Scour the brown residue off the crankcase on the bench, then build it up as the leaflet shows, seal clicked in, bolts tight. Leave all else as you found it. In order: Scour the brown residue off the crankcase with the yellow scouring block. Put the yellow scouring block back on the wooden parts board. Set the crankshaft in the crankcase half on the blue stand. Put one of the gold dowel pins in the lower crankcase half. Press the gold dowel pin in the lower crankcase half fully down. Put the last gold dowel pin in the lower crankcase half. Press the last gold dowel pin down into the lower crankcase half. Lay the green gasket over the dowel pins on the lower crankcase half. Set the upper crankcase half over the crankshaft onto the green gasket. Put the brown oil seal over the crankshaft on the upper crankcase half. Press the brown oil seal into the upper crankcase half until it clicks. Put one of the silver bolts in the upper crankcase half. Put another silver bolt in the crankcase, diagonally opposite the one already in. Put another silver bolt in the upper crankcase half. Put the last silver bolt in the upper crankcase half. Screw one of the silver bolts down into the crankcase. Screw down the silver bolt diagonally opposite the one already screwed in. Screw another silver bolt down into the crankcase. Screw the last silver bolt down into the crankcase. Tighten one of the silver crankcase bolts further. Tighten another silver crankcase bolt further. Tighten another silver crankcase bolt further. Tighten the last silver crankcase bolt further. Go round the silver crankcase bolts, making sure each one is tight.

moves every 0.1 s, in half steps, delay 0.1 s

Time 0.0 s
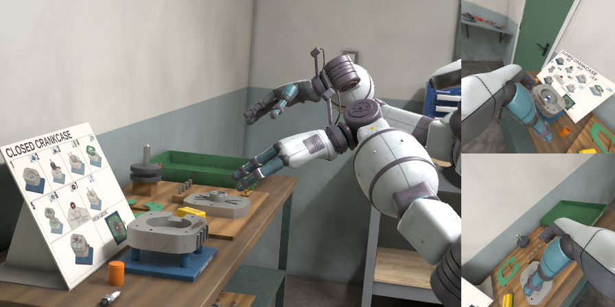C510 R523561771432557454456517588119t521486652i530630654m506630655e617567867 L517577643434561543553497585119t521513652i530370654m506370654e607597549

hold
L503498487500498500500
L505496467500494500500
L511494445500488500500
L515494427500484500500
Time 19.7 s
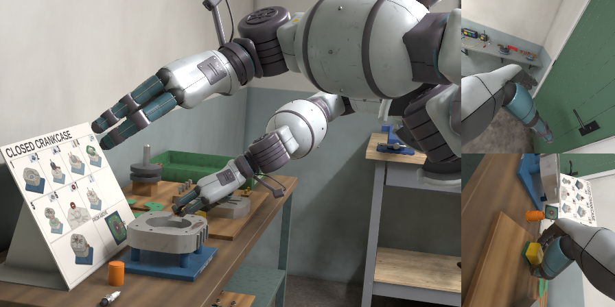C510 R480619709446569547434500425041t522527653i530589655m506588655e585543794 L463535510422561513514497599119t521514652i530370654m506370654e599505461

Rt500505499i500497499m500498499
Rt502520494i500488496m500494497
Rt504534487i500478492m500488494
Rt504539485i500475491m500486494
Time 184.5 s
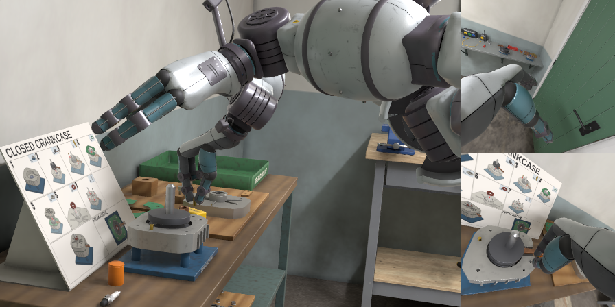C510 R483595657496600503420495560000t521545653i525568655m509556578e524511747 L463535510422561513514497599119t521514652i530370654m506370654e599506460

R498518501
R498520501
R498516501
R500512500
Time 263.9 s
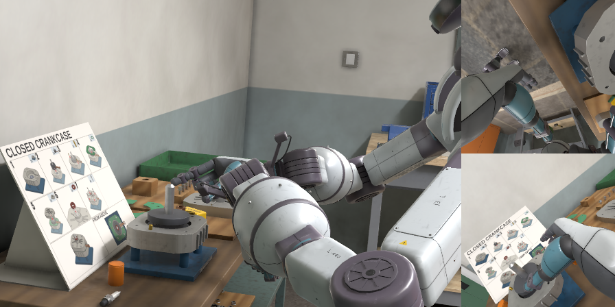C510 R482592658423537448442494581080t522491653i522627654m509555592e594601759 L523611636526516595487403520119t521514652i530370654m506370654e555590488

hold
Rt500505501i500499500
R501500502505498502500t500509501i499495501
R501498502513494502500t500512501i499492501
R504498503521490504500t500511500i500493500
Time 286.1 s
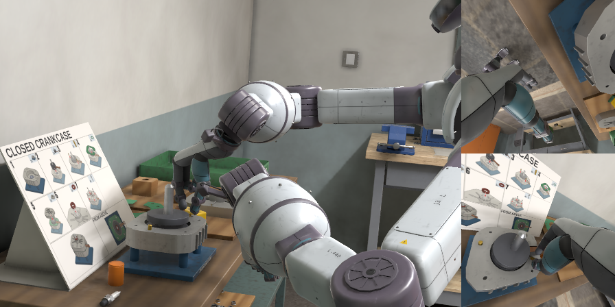C510 R481599653498600507428494569004t521541653i524576655m508554593e546548736 L523611636526516595487403519119t521514652i530370654m506370654e555589488

R494498494516500487500e475444463
R495498496511500491500e484458475
R499502498506498494500
hold
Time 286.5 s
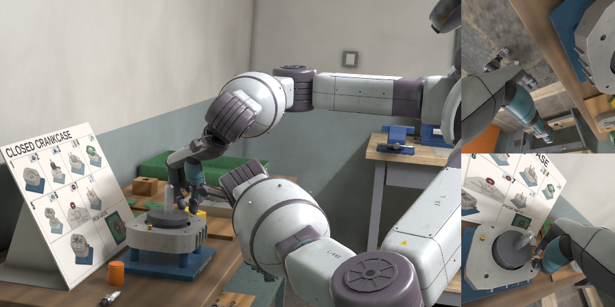C510 R480600652508598518427493568003t521541653i524576655m508554593e540537729 L523611636526516595487403520119t521514652i530370654m506370654e555590488

hold
R500500500
hold
hold
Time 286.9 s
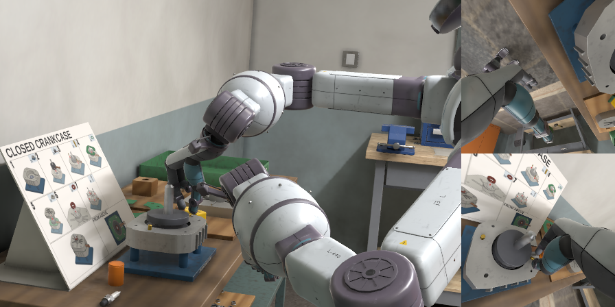C510 R480599652509598519427493568003t521542653i524576655m508554593e540536728 L523611636526516595487403520119t521514652i530370654m506370654e555590488

R502502499500502500500t500501500i500499500e499490498
R503504501e499484498
Rt500505499i500495499m500500498e499486498
Rt500501500i500498500m500501500
Rt500503499i500497499m500500499
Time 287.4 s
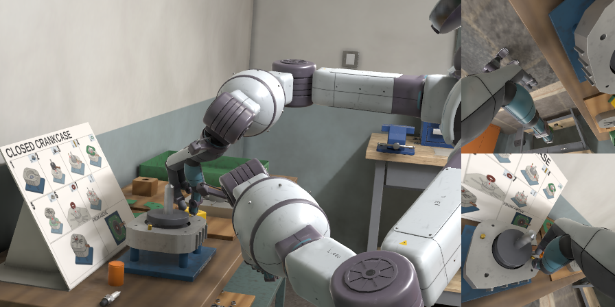C510 R480600652509598519427493569001t522543653i524574655m508554593e540534728 L523611636526516595487403520119t521514652i530370654m506370654e555590488

Rt500499501i500501501m500500501
Rt500502500i500498500
R499502498t500506498i501494498m500500497
R499508498t500499500i500499500m500500501e499488498
R500512500i500502501m500500501e498480492
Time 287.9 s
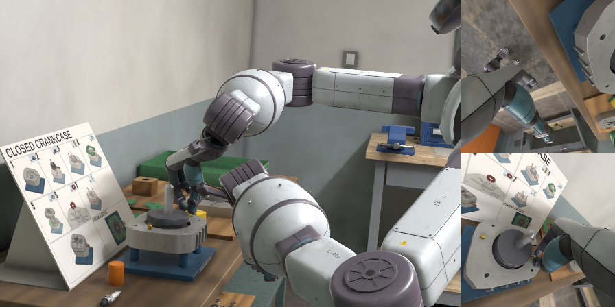C510 R480600652509598519427494569000t522548652i525569654m508554591e540534728 L523611636526516595487403520119t521514652i530370654m506370654e555590488

R500510500e498478492
R500508500e499480494
R501510502e499482498
R500500500e500500500 L500500500
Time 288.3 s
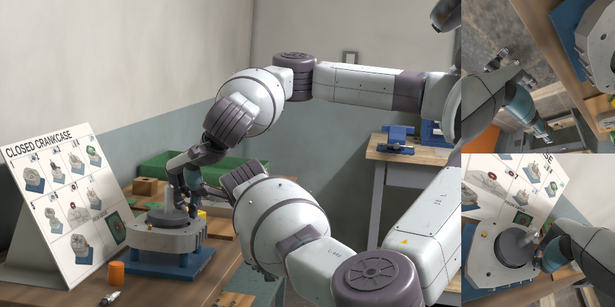C510 R480602652509598519427493568000t521544653i524572655m508554593e539530727 L523611636526516595487403519119t521514652i530370654m506370654e555589488

Re500512500
hold
hold
hold
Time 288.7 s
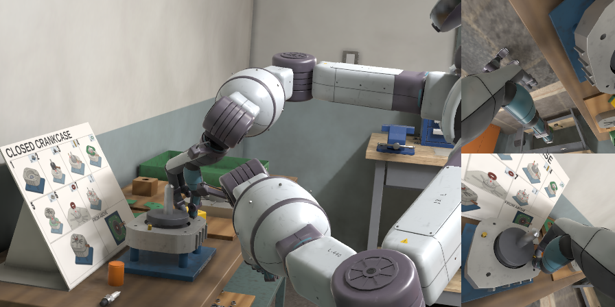C510 R480602652509598519427494569000t521544653i524572655m508554593e539530727 L523611636526516595487403520119t521514652i530370654m506370654e555589488

hold
R499492503e501488502
R501482502e501470497
R500478500499500503500e503464501
R502482499496500505500e506468506
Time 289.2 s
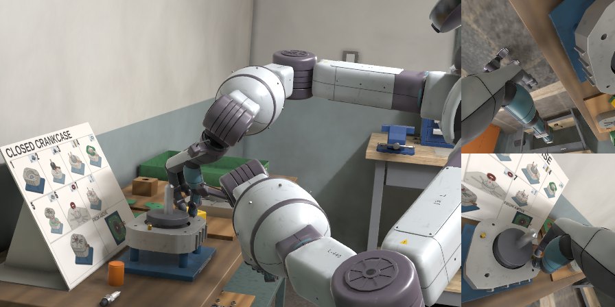C510 R480601653509598519427493569000t521544653i524572655m508554593e540528727 L523611636526516595487403520119t521514652i530370654m506370654e555589488

R501492502491500509500e511464517
R499490503489498513500e514458517
R500490504487498514500e518472529
R502492503487498514500e518494533
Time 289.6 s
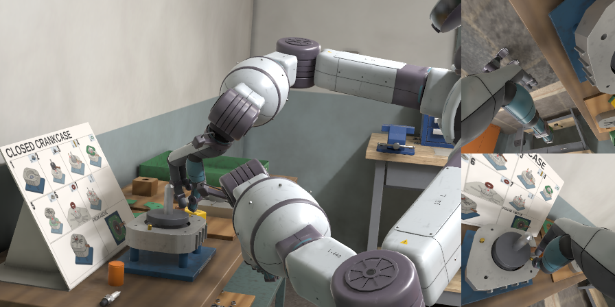C510 R480598652504599516428492569000t521544653i524572655m508554593e541520729 L523611636526516595487403519119t521514652i530370654m506370654e555589488

R502496503487498514500e517502530
R499494503490498510500
hold
hold
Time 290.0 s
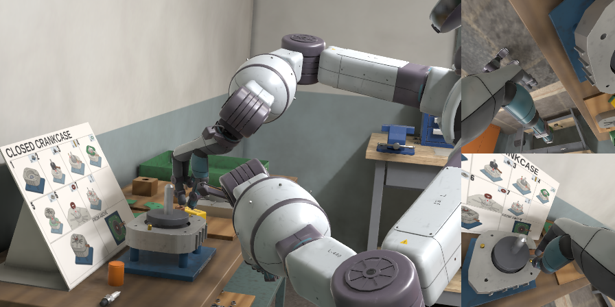C510 R480597653494600506427491568000t521544653i524572655m508554593e545519734 L523611636526516595487403520119t521514652i530370654m506370654e555589488

hold
hold
hold
Rt500498500i499503500
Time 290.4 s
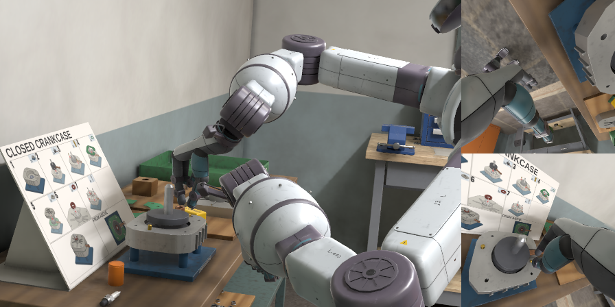C510 R480596653494600506427491568000t521544653i524572655m508554593e545519735 L523611636526516595487403520119t521514652i530370654m506370654e555589488

Rt499486503i498517503
Rt500471503i498530503
Rt500454500i497548498
Rt501460498i499537496
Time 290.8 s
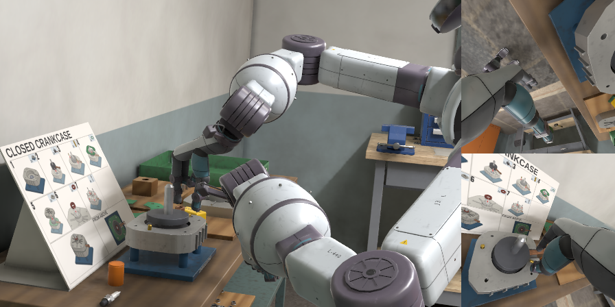C510 R480596653494600506427491568030t521525656i522595659m508554593e545519735 L523611636526516595487403520119t521514652i530370654m506370654e555589488

Rt501474497i500523496
Rt500485497i500511497
Ri500505498
hold
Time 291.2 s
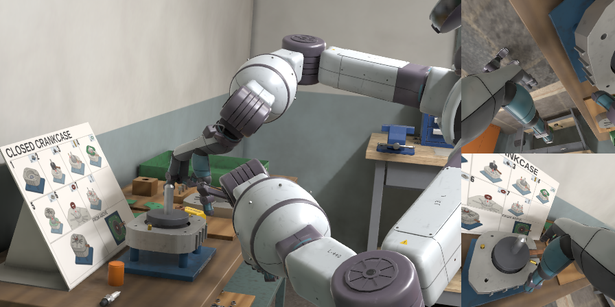C510 R480596653494600506427491568081t522489653i521626654m508554593e545519735 L523611636526516595487403520119t521514652i530370654m506370654e555589488

hold
Rt500506501i500498500
Rt500510501i500496500
Rt500513501i500493500
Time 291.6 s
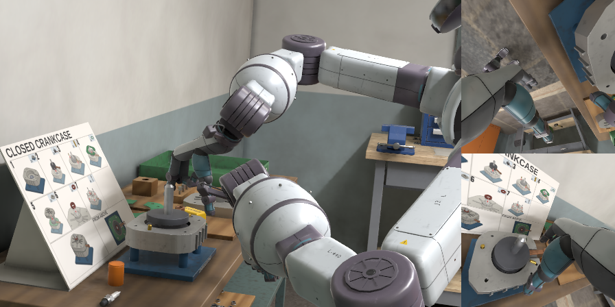C510 R480596653494600506427491568078t521490653i522621655m508554593e545519735 L523611636526516595487403520119t521514652i530370654m506370654e555589488

Rt500512500i500494499
Rt500511500i500495498
Rt500511500i500495499
Rt500509499i500493500
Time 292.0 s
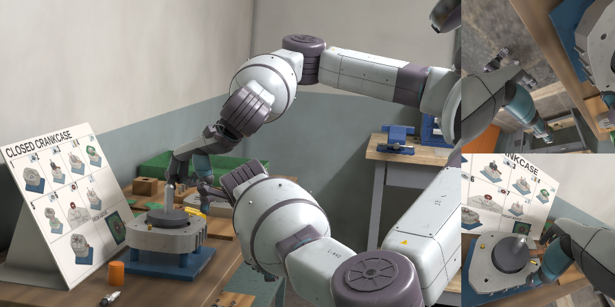C510 R480596653494600506427491568058t521505653i522612655m508554593e545519735 L523611636526516595487403520119t521514652i530370654m506370654e555589488

Rt501510492i500490496
Rt502511485i501489491
Rt502510483i502490486
Ri502491484
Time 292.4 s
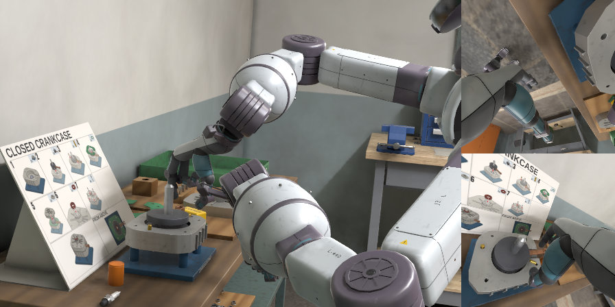C510 R480596653494600506427491568037t523519643i522599648m508554593e545519735 L523611636526516595487403520119t521514652i530370654m506370654e555589488

Rt501506493i502491489
Rt500507497i501491495
Rt500510498i501490499
Rt500508500i501489500
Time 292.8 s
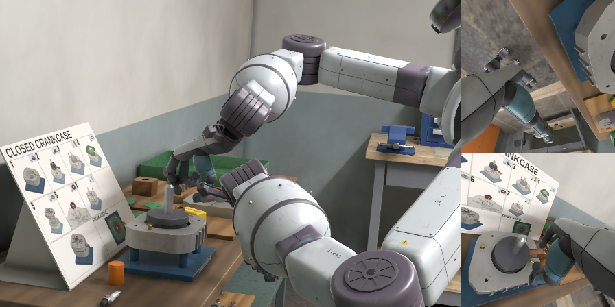C510 R480596653494600506427491568023t524528633i525587635m508554593e545519735 L523611636526516595487403520119t521514652i530370654m506370654e555589488

Ri501489500
Rt500505500i500495500
Rt500507500i501495500
Rt500507500
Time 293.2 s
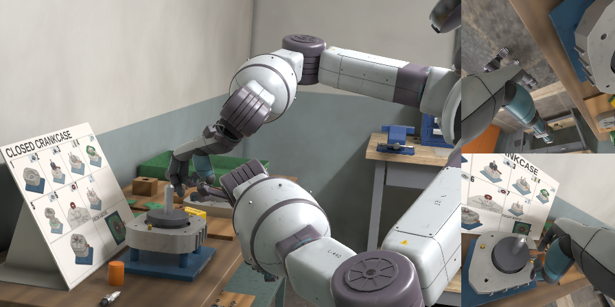C510 R480596653494600506427491568009t524536633i526577635m508554593e545519735 L523611636526516595487403520119t521514652i530370654m506370654e555589488

Rt500497499i500498499
Rt500498499i500496499m500500498
Rt500499500i500499500m501500500
Rt500503501m500500501
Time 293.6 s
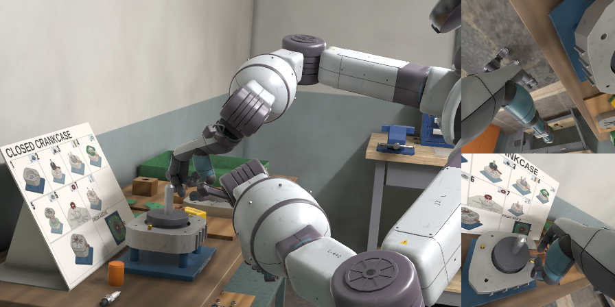C510 R480596653494600506427491568006t524537633i527573635m508554592e545519735 L523611636526516595487403520119t521514652i530370654m506370654e555589488

Rt500505500m500500501
Rt500502500i500499500
Rt500503498i500497498m500500498
Rt500502500i500501500m499500500
Rt500502500i500499500m499500500
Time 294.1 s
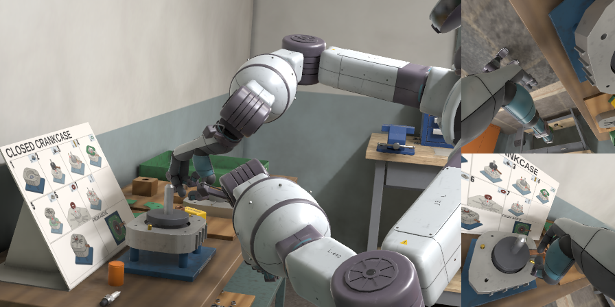C510 R480596653494600506427491568000t524542632i527571634m508554592e545519735 L523611636526516595487403520119t521514652i530370654m506370654e555589488

Rt500503499i500498499m500500498
Rt500501501i500501501m501500501
hold
Rt500499501m500500502
R500506500
R500514500
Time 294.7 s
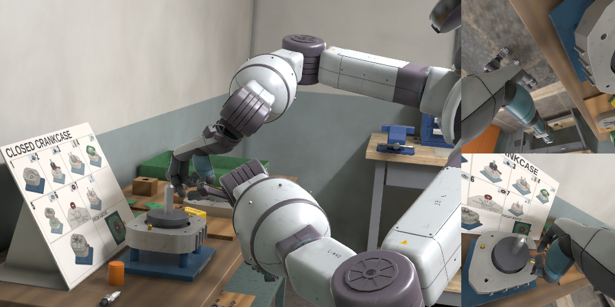C510 R480596653494600506427491568000t524543634i527573636m509554593e545519735 L523611636526516595487403520119t521514652i530370654m506370654e555589488

R500518500
R500518500
R500512500
hold
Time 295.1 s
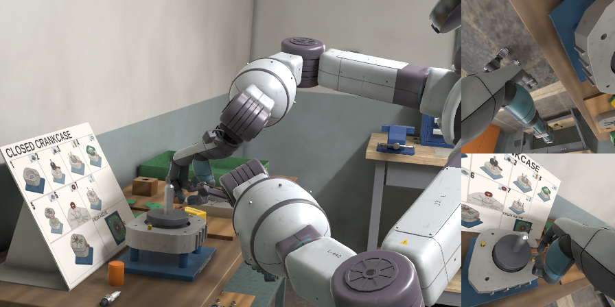C510 R480599653494600506427492568000t524543633i527573636m508554593e544521735 L523611636526516595487403520119t521514652i530370654m506370654e555589488

hold
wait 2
R500502500
R500506500499500503500
R499510498
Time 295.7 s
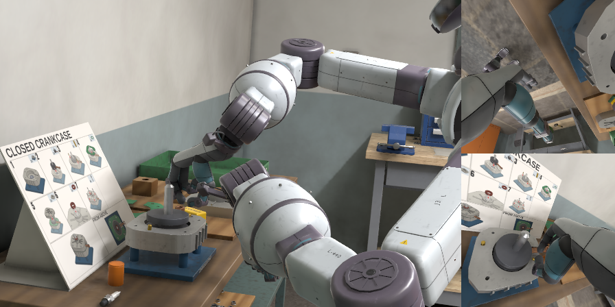C510 R480600653494600506427491568000t524543633i527573636m508554593e544522735 L523611636526516595487403520119t521514652i530370654m506370654e555589488

R500512500
R499512498500498500500
R500512500
R500512500
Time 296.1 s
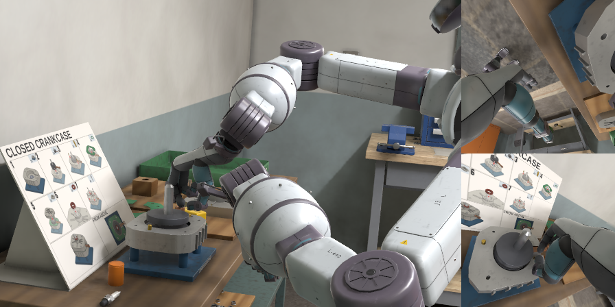C510 R480602652492600505427491568000t524543633i527573636m508554593e544523735 L523611636526516595487403520119t521514652i530370654m506370654e555589488

R500510500
R500510500
R500508500
R500508500
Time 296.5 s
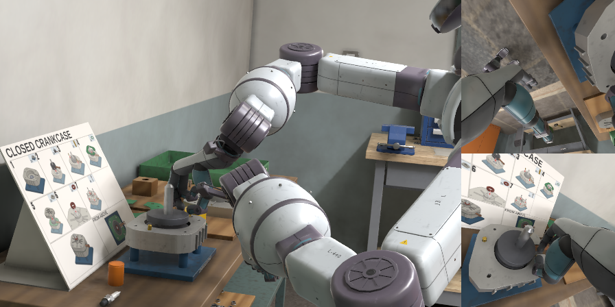C510 R480605652492600505427491567000t524543633i527573636m508554593e544525735 L523611636526516595487403520119t521514652i530370654m506370654e555589488

R500506500e499498498
R500506500e499498498
R500506500e499500498
R500506500e499502498
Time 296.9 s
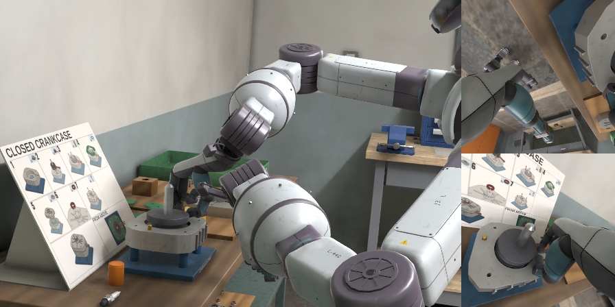C510 R480606652492600505427491567000t524543633i527573636m508554593e544525734 L523611636526516595487403520119t521514652i530370654m506370654e555589488

R500506500
hold
R500506500
hold
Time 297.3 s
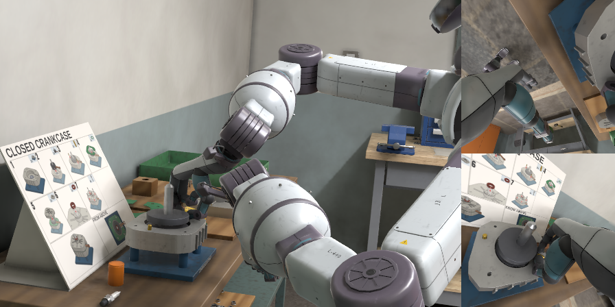C510 R480607652492600505427491567000t524543633i527573636m508554593e544525734 L523611636526516595487403520119t521514652i530370654m506370654e555589488

R500506500
R500506500
R500500500
hold
hold
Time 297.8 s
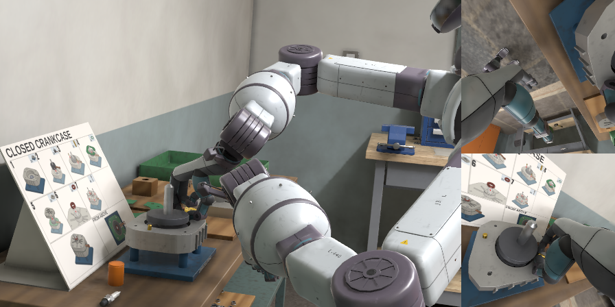C510 R480608652492600505427491567000t524543633i527573636m508554593e544526734 L523611636526516595487403520119t521514652i530370654m506370654e555589488

hold
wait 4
R500502500t500501500i500499500
Rt500504500i500496500
Rt500505500i500495500
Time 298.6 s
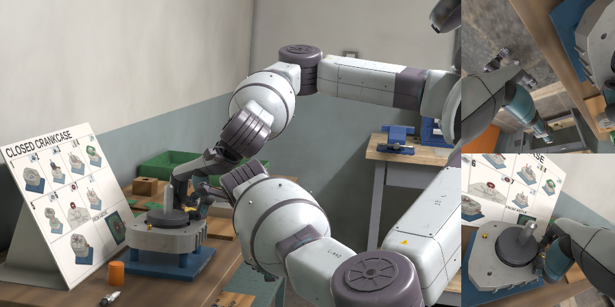C510 R480608652492600505427491567000t524544633i527573636m508554593e544526734 L523611636526516595487403520119t521514652i530370654m506370654e555589488

Ri501495500
Rt500504500i501495500
R500502500501500497500t500500499i500498498m500500499
Rt500502498i500497497m500500496
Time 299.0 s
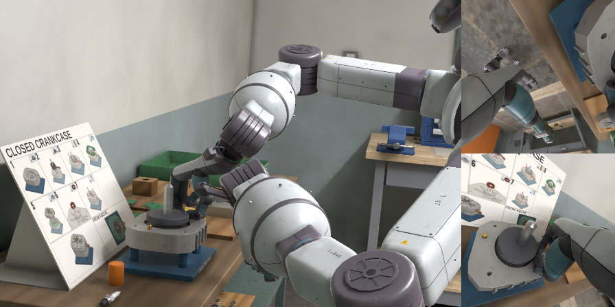C510 R480608652492600505427491567000t524547633i528569636m508554593e544526734 L523611636526516595487403520119t521514652i530370654m506370654e555589488

hold
Rt501504499i501496499m500500496
Rm500500496
hold
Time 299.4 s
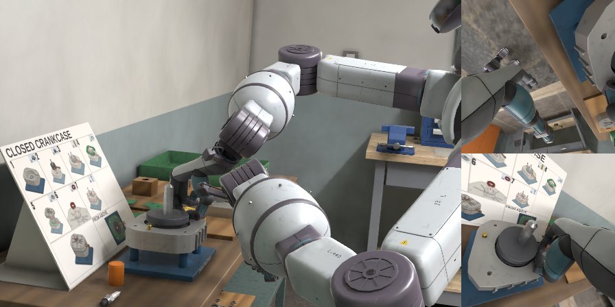C510 R480608652493600506427491567000t524547633i527569635m509554589e544526734 L523611636526516595487403520119t521514652i530370654m506370654e555589488

Rt500503499m500500496
hold
Ri500496498m500500496
hold
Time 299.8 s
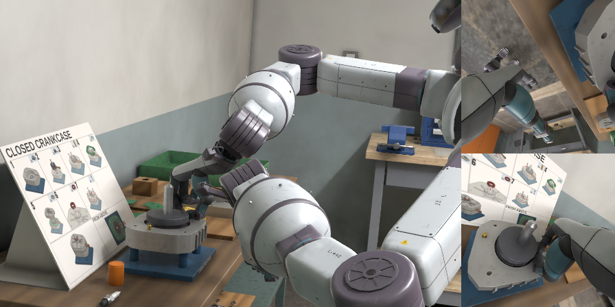C510 R480608652493600506427491567000t524547633i528569636m509554584e544526734 L523611636526516595487403520119t521514652i530370654m506370654e555589488

hold
R498500501m500501498
R498498501
R500496500499502503500
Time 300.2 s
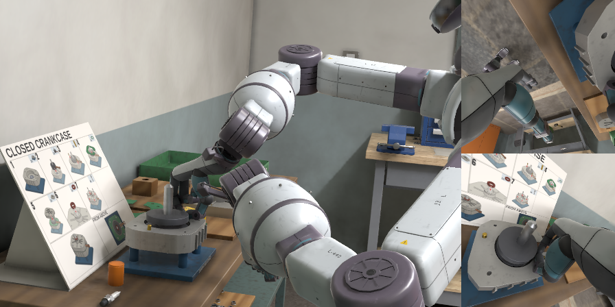C510 R480608652494600506427491567000t524547633i527569636m509555581e544526734 L523611636526516595487403520119t521514652i530370654m506370654e555589488

R501494502
R503494501500500500500
R502492503
R502492503
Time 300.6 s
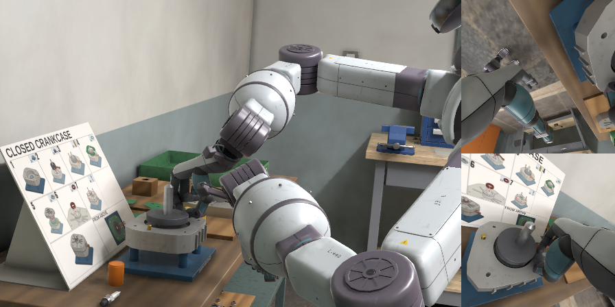C510 R480607653493600505427491568000t524547633i527569636m509555580e544526734 L523611636526516595487403520119t521514652i530370654m506370654e555589488

hold
hold
hold
R502498499
R504496500
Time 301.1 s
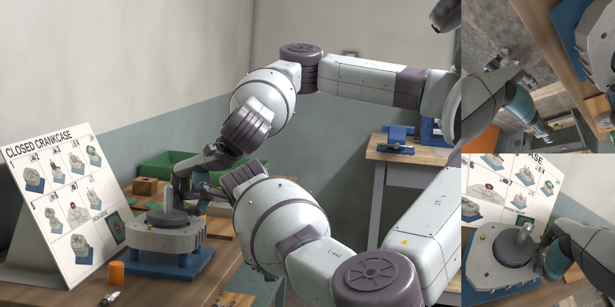C510 R480606653493600505427491568000t524547633i527569636m509555580e544525735 L523611636526516595487403520119t521514652i530370654m506370654e555589488

R505496502496500505500
R506494503490500508500
R509494504486502512500
R509494504483502514500
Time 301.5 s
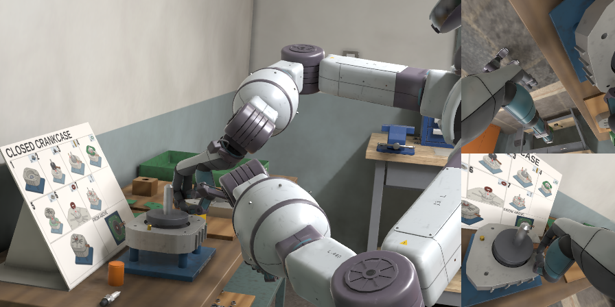C510 R481605653489599501427491568000t524547633i527569636m509555580e545525737 L523611636526516595487403519119t521514652i530370654m506370654e555589488

R510496506480502518500e527512540
R510496506478502519500
R512494505477502520500
R511496503475502521500
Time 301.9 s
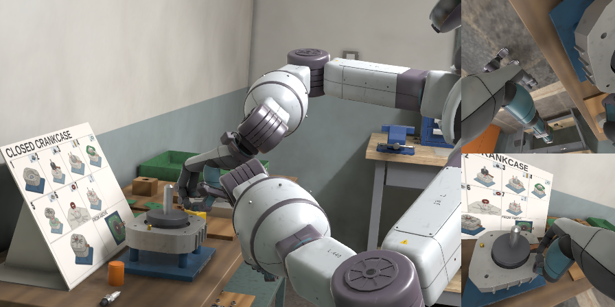C510 R482603653477597488429492570000t524547633i527569636m509555580e551528745 L523611636526516595487403519119t521514652i530370654m506370654e555589488

R512494505475502521500
R512496505475502521500e537528546
R510496506474502524500e538528543
R509500504472502524500e539536542
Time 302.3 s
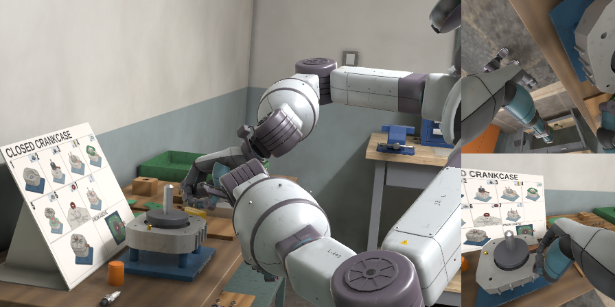C510 R484602654463589472431494573000t524547633i527569636m509555580e558534754 L523611636526516595487403520119t521514652i530370654m506370654e555589488

R508500502472502524500
R506504503472502524500
R504506503472502524500
R501506502471502525500e544568530
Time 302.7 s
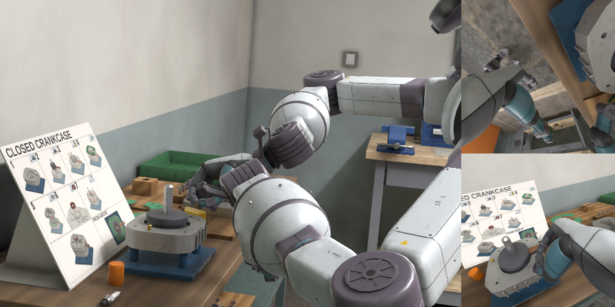C510 R485602654448575458433496574000t524547633i527569636m509555580e565542761 L523611636526516595487403520119t521514652i530370654m506370654e555590488

R501504502471502525500e550584527
R501506502472502524500e554598523
R503506501472502524500e555602517
R501506502472502524500e557600512
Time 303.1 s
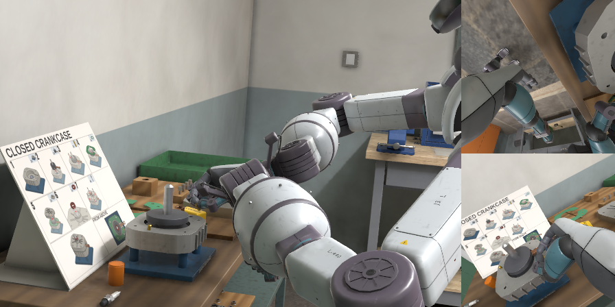C510 R485602653437556446435500576000t524547633i527569636m509555580e574558766 L523611636526516595487403520119t521514652i530370654m506370654e555589488

R500506500472502524500e558598505
R500506500472502524500e556594498
R500506500474502524500e556592494
R500506500474502524500e555590488
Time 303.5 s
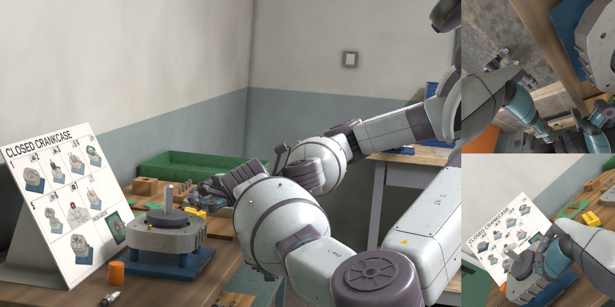C510 R485601653429534438435503576000t524547633i527569636m509555580e585576768 L523611636526516595487403520119t521514652i530370654m506370654e555589488

R500506500476502523500e555588483
R500506500475502521500e555592476
R499506498478502519500e563604465
R497504499480502518500e572614453
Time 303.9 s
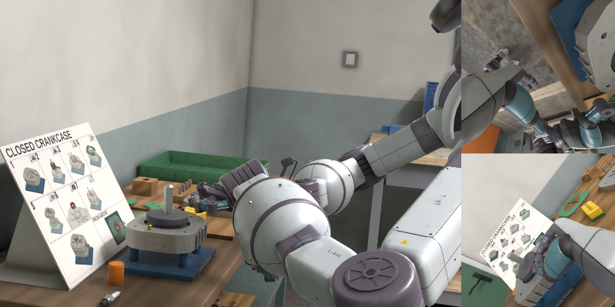C510 R484602653425514435435507576000t524547633i527569636m509555580e596594765 L523611636526516595487403520119t521514652i530370654m506370654e555589488

R498504501480504518500e576614444
R501506502482504517500e576610435
R500504500484502516500e571600431
R498504501484502513500e565586432
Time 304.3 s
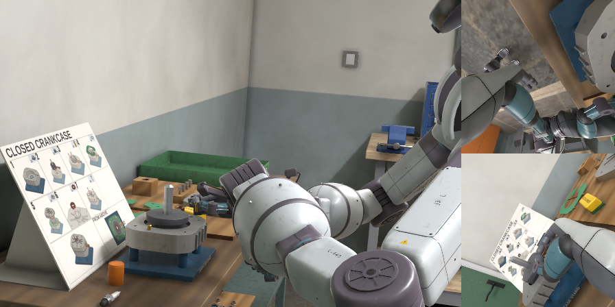C510 R484601653424497435435508576000t524547633i527569636m509555580e610615755 L523611636526516595487403520119t521514652i530370654m506370654e555589488

R498504501e542556452
hold
R498502501498502501500
hold
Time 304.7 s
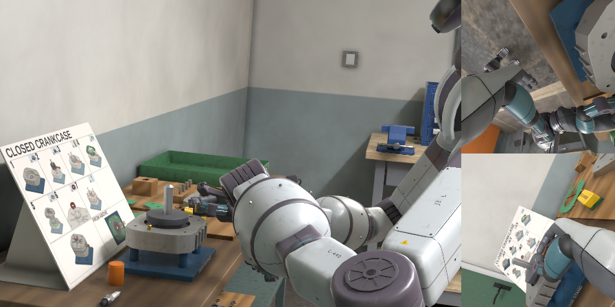C510 R484601653424491436435510575000t524547633i527569636m509555580e619626746 L523611636526516595487403520119t521514652i530370654m506370654e555589488

R500500500
R502500499
R502504499e510510492
R502508499e515516485
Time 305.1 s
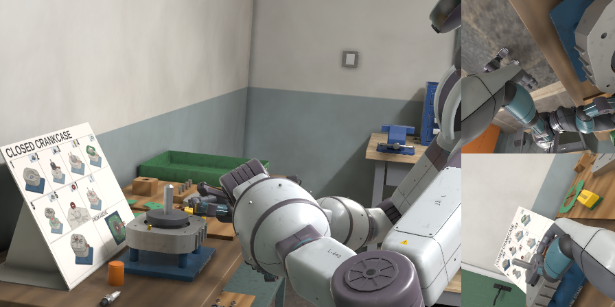C510 R484602653424490436435510576000t524547633i527569636m509555580e619627746 L523611636526516595487403520119t521514652i530370654m506370654e555589488

R503510501501500497500e518518483
R501506502e516516484
Re515516482
R500504500e513516482
